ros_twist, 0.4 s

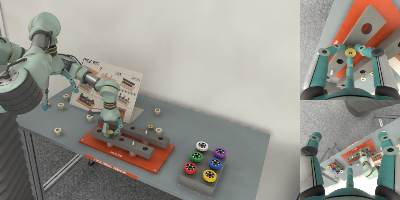R 383 15 446, 0 0 -100, 0 100 0, 142, tips 0 -82 147, 71 41 147, -71 41 147. L 547 269 94, 0 0 -100, -62 78 0, 28, tips 0 22 147, 18 -11 147, -19 -12 147. Base. Camera 705 -855 971, 2 86 -52, 100 2 6

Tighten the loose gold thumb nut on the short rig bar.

right_twist: {linear: {x: 0.000, y: 0.000, z: 0.000}, angular: {x: 0.00, y: 0.00, z: 0.00}}
right_gripper: {position: 0.142}
right_thumb: {thumb_x: 0.000, thumb_y: 0.000, thumb_z: 0.000}
right_index: {index_x: 0.000, index_y: 0.000, index_z: 0.000}
right_middle: {middle_x: 0.000, middle_y: 0.000, middle_z: 0.000}
left_twist: {linear: {x: 0.001, y: 0.001, z: 0.000}, angular: {x: 0.01, y: -0.01, z: -2.10}}
left_gripper: {position: 0.009}
left_thumb: {thumb_x: 0.000, thumb_y: -0.027, thumb_z: -0.014}
left_index: {index_x: -0.038, index_y: 0.022, index_z: -0.020}
left_middle: {middle_x: 0.036, middle_y: 0.022, middle_z: -0.021}
cmd_vel: {linear: {x: 0.000, y: 0.000}, angular: {z: 0.000}}
